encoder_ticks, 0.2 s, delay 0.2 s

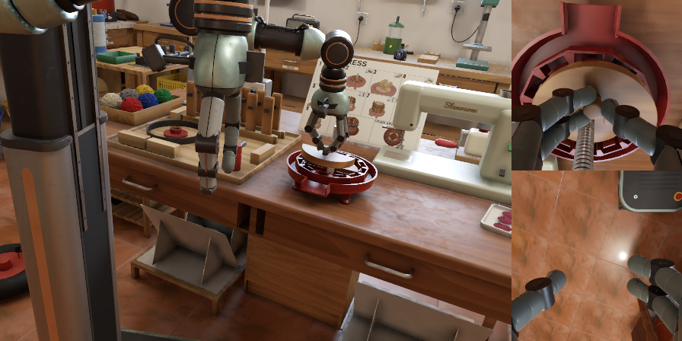R joints -30 6 138 0 -108 -90, 247 -272 278, 0 -9 -100, -5 99 -9, 54, tips 0 -36 145, 12 35 146, -12 35 146. L joints -3 0 89 -7 -84 -19, 408 266 130, 4 13 -99, -94 33 1, 5, tips 0 11 144, 12 -9 146, -12 -13 146. Torso joints 945. Base. Camera 334 -692 470, -9 91 -41, 99 13 8
1705,2121,3620,2052,818,1029,54,0,-36,145,12,35,146,-12,35,146,2017,2046,3062,1963,1091,1835,5,0,11,144,12,-9,146,-12,-13,146,945,0,0,2048

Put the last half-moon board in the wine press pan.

1705,2123,3620,2054,818,1031,55,0,-37,145,12,35,146,-12,35,146,2043,2058,3018,1976,1112,1836,0,0,-6,135,12,4,140,-12,4,139,945,0,0,2048
